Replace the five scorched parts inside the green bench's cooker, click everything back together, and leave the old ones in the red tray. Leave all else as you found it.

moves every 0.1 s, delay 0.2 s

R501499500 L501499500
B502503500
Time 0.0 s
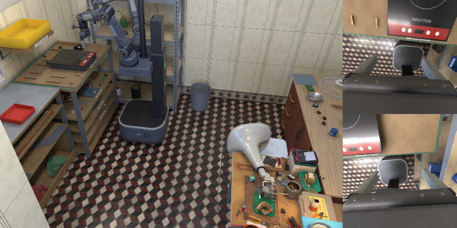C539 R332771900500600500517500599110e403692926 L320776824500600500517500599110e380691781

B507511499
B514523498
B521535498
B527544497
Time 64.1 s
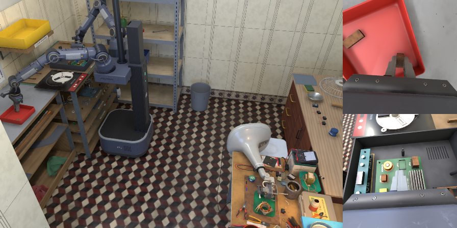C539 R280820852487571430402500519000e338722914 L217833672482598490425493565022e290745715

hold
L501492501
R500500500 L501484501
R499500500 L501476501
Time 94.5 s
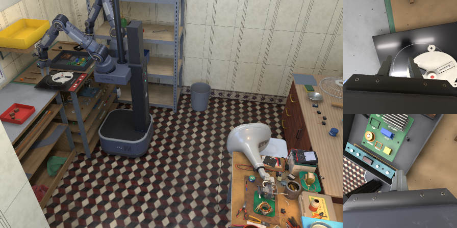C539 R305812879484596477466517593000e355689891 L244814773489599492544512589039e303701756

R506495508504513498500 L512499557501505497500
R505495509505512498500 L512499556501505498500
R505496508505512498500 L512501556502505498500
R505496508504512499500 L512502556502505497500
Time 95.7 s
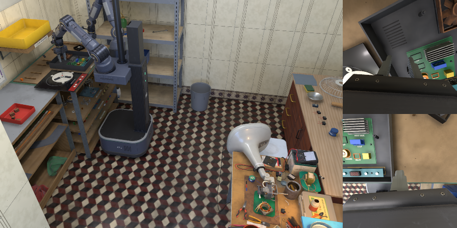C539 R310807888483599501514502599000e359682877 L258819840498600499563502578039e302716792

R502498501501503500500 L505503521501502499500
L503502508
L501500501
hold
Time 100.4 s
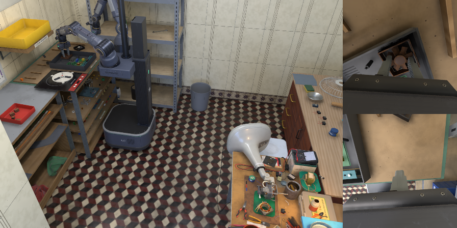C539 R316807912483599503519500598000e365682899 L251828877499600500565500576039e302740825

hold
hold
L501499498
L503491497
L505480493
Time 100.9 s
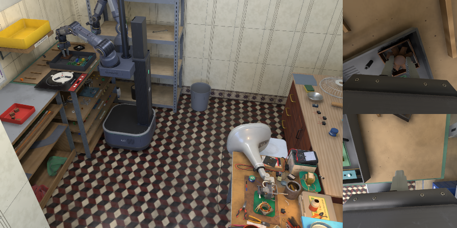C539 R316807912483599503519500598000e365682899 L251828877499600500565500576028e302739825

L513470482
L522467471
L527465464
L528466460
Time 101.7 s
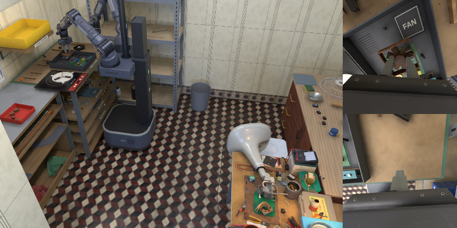C539 R316807912483599503519500598000e365682899 L265805851499600501565500576028e310705805

L494496441
L492498442
L491499442
L490500442
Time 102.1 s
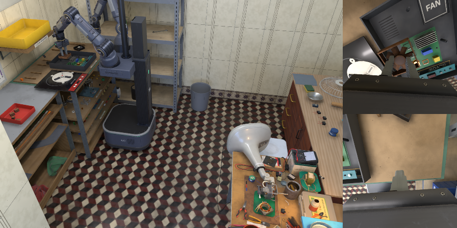C539 R316807912483599503519500598000e365682899 L262804830499600501565500576028e312699789

L490499442500499500500
L491499442500497500500
L491499442499495500500
L491499442499493500500
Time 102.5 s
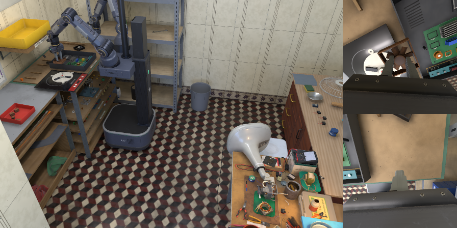C539 R316807912483599503519500598000e365682899 L258804807499600501564500577028e312697776

L490499443500492500500
L491499443500492500500
L491499442500491500500
L491499442500490500500
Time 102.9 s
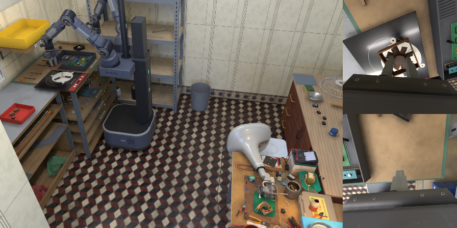C539 R316807912483599503519500598000e365682899 L253804783500600501555500583028e313697766

L491499443500488500500
L490499442499485500500
L490499443499481500500
L491500442499477500500
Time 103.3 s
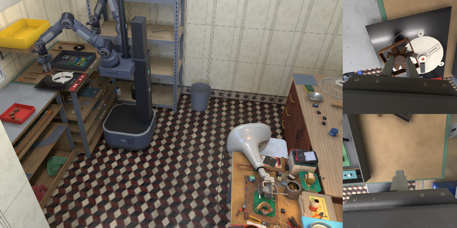C539 R316807912483599503519500598000e365682899 L249804760500600501541500591028e313699757

L491499444500474501500
L491499444500471501500
L491500443500469500500
L492503443500468500500
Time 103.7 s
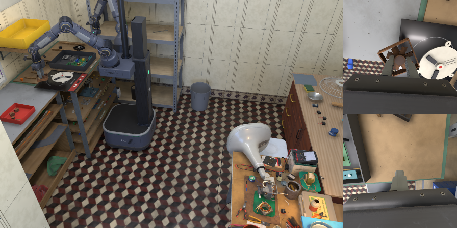C539 R316807912483599503519500598000e365682899 L245804736500600500506500600028e311705751

L492509443500467500500
L494515445499467500500
L496522449499468500500
L497525455499470501500
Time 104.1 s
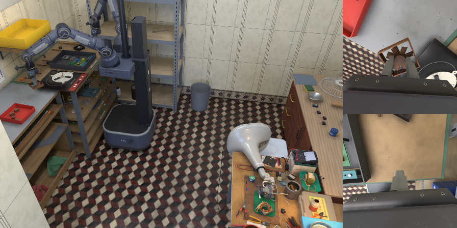C539 R316807912483599503519500598000e365682899 L241808713500600500460500592028e305716744

L499523464500476501500
L499518474500483501500
L500509487500491500500
hold
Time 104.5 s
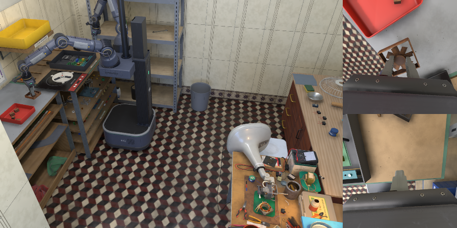C539 R316807912483599503519500598000e365682899 L240818696500600500430500571028e301730737

hold
hold
hold
hold
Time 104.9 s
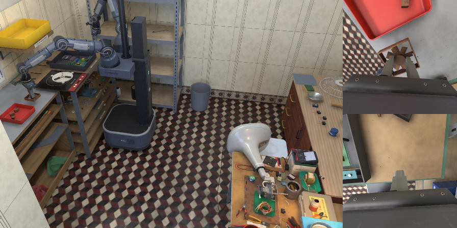C539 R316807912483599503519500598000e365682899 L240818696500600500429500570028e301731736

L501498502
hold
L501498502
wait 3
B500504500
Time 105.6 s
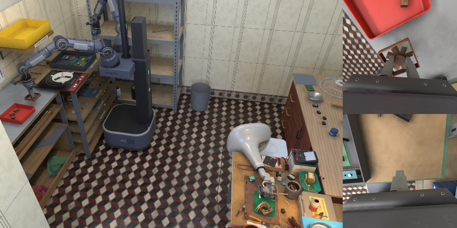C539 R316807912483599503519500598000e365682899 L240818697500600500429500570028e301731737

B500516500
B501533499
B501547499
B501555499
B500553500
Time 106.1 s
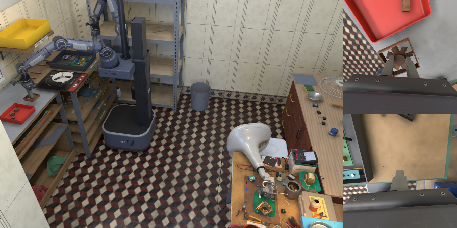C539 R314807902483599503519501598000e363682888 L237817686500600500429500571028e298731726

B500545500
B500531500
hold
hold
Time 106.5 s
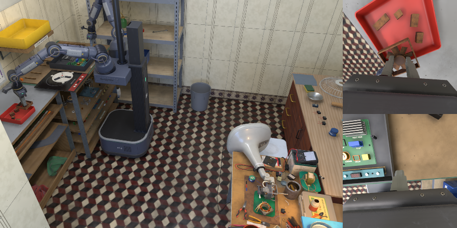C539 R311807883483599503519500598000e359682870 L234818668500600501429500570028e295730707

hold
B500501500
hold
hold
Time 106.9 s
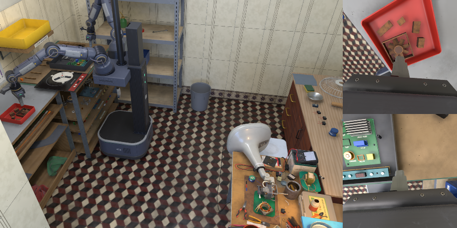C539 R310807883483599503519500598000e359682869 L233817668500600500429500571000e294731707

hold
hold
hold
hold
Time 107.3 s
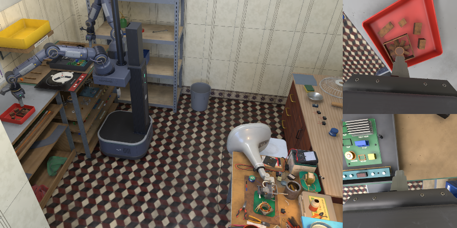C539 R310807882483599503519500598000e359682869 L233818666500600500429500571000e294731706

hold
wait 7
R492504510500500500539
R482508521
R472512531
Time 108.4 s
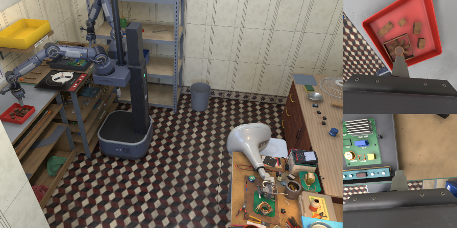C539 R309807883483599503519500598000e358682869 L233818666500600500429500571000e294731706

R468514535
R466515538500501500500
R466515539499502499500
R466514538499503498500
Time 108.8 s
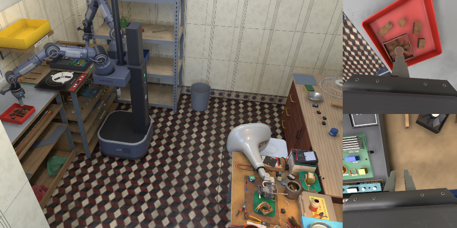C539 R296813897484599503520500598033e346690877 L233818667500600500429500571000e294731706

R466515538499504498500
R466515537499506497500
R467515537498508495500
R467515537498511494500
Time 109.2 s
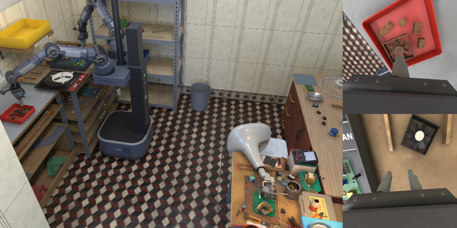C539 R281820914489599502527501596039e333702884 L233818667500600500429500571000e294731706

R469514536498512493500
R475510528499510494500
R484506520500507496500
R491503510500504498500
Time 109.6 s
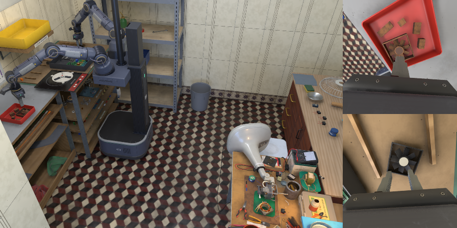C539 R270825926498600500539501592039e321719888 L233818667500600500429500571000e294731706

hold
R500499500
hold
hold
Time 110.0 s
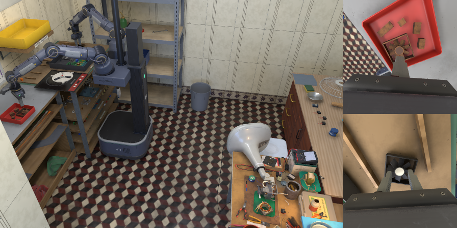C539 R268826928500600499543500590039e319723889 L233818667500600500429500571000e294730706

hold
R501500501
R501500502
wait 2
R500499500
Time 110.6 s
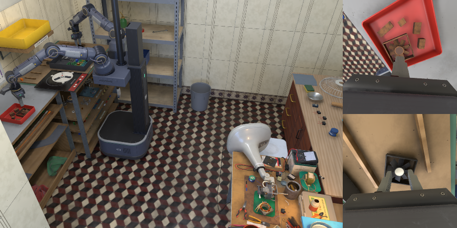C539 R268826929500600500543500590039e319724889 L233818667500600500429500571000e294731706

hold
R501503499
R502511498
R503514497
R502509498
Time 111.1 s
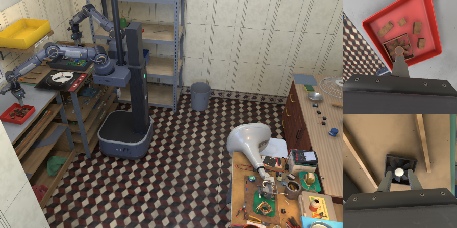C539 R267828929500600500543500590039e319725889 L233818667500600500429500571000e294731706

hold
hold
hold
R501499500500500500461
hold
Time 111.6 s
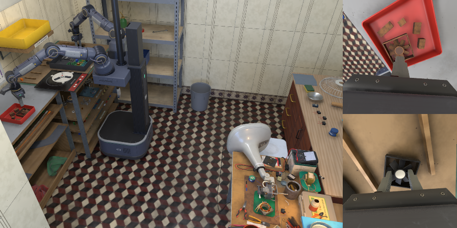C539 R268830928500600500543500590039e318726889 L233818667500600500429500571000e294731706

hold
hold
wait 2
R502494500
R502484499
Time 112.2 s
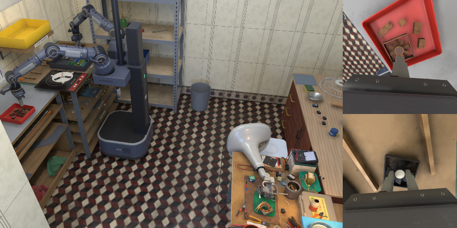C539 R268830928500600500543500590027e318726889 L233818667500600500429500571000e294731706

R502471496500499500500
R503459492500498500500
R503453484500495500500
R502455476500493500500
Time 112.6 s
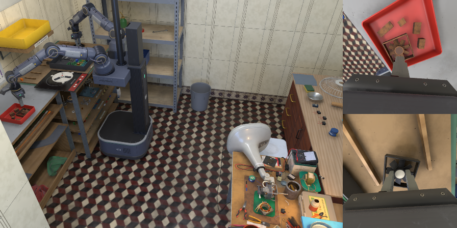C539 R268818926500600500541500591027e321718887 L233818667500600500429500571000e294730706

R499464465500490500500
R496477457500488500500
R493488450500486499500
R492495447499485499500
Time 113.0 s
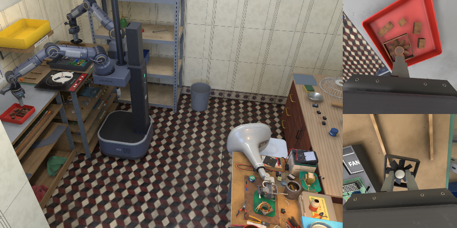C539 R267805910500600500527500596027e326706880 L233818667500600500429500571000e294731706

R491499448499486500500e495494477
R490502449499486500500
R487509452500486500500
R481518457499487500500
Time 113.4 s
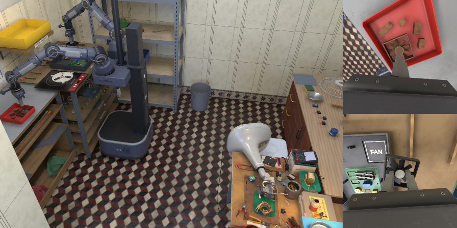C539 R263805892501600500509500600027e325703870 L233818667500600500429500571000e294731706

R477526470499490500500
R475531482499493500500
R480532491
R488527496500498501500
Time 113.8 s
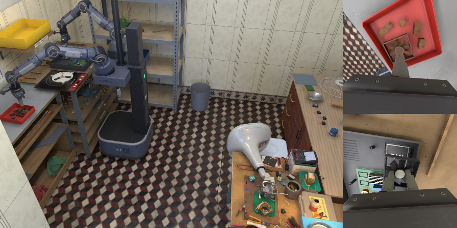C539 R254814878501600499494501600027e316711865 L233818666500600500429500571000e294731707

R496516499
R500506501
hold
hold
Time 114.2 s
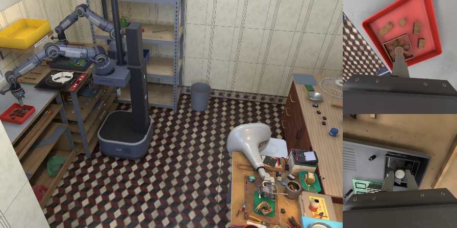C539 R250822877501600499492501600027e312717865 L233818666500600500429500571000e294731706

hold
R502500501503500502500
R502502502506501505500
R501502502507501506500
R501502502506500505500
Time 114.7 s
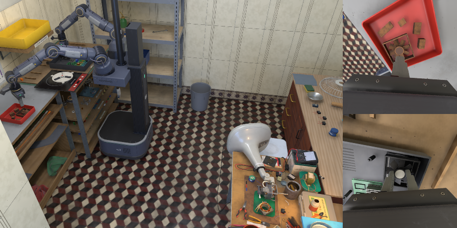C539 R251823877498600503493497600027e313715863 L233818667500600500429500571000e294731706

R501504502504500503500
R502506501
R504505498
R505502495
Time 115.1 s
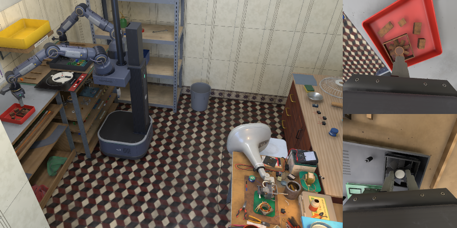C539 R251825878493599509493490599027e312714860 L233818666500600500429500571000e294731706

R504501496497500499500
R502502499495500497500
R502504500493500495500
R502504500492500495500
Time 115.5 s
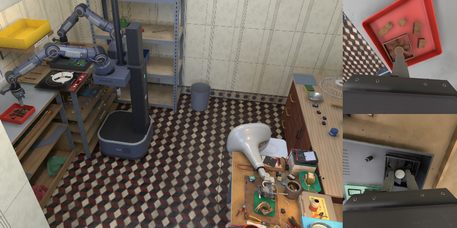C539 R251826877494600506493493600027e312715862 L233818667500600500429500571000e294731706

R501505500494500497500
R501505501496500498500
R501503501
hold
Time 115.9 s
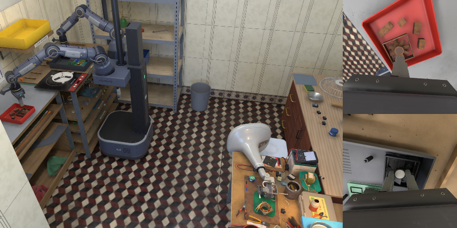C539 R251828877499600499492501600027e311719866 L233818667500600500429500571000e294731706

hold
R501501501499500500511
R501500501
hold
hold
